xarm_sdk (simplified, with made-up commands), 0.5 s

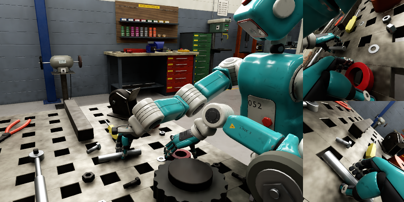R 496 -128 14, 25 -1 -97, -2 -100 0, 26, tips 10 13 82, 14 49 83, 3 49 83, -8 50 80, -18 49 72. L 349 -47 14, -12 -19 -98, -78 62 -2, 63, tips 10 8 81, 14 -69 82, 3 -70 83, -8 -70 80, -19 -69 68. Camera 669 370 315, -46 -85 -27, -88 47 1
right.set_servo_cartesian([496.2, -127.7, 14.3, 180.0, -14.6, -1.4])
right.set_gripper_position(354)
right.move_thumb(10.0, 12.9, 82.1)
right.move_index(13.8, 49.2, 82.6)
right.move_middle(2.7, 49.3, 82.7)
right.move_ring(-8.2, 49.8, 80.5)
right.move_little(-17.9, 49.3, 71.9)
left.set_servo_cartesian([349.2, -46.6, 14.2, -178.6, -12.6, -128.6])
left.set_gripper_position(850)
left.move_thumb(10.0, 7.6, 81.3)
left.move_index(13.9, -69.5, 82.1)
left.move_middle(2.6, -69.8, 82.7)
left.move_ring(-8.3, -70.2, 80.2)
left.move_little(-18.6, -68.7, 67.6)

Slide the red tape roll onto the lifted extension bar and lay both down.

right.set_servo_cartesian([496.6, -128.7, 10.4, 180.0, -14.6, -1.5])
right.set_gripper_position(144)
right.move_thumb(10.0, 20.2, 82.1)
right.move_index(13.8, 39.8, 82.7)
right.move_middle(2.7, 39.9, 82.7)
right.move_ring(-8.0, 42.0, 80.3)
right.move_little(-18.1, 39.7, 72.0)
left.set_servo_cartesian([348.7, -47.1, 9.9, -178.6, -12.6, -128.6])
left.set_gripper_position(817)
left.move_thumb(9.9, 2.6, 82.3)
left.move_index(13.9, -65.4, 83.1)
left.move_middle(2.6, -64.8, 82.7)
left.move_ring(-8.2, -64.7, 80.1)
left.move_little(-18.6, -64.7, 69.6)
